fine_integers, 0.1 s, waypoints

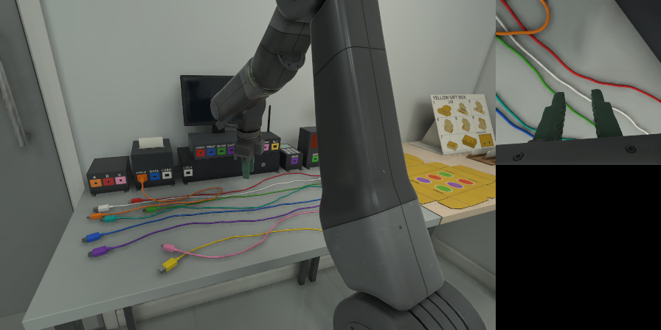R 612 3 874, 18 -10 -98, 77 -61 20, 28. Base. Camera -60 241 1195, 87 -31 -39, -32 -95 3
61189,331,87445,26680,13028,1836,2764,0,0,0

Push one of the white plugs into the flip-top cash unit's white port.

61521,-1947,87412,28428,10250,2962,2764,43,10,-10
